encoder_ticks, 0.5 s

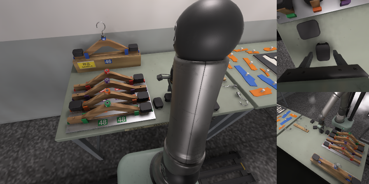R joints -6 17 -28 127 13 38 -115, 405 -124 41, 0 0 -100, 99 -10 0, 68. Torso joints 423. Base. Camera 7 138 627, 61 -10 -79, -16 -99 0
1976,2245,1729,3496,2195,2482,740,68,423,0,0,2048

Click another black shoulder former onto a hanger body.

1998,2279,1750,3506,2225,2440,712,68,423,0,0,2048
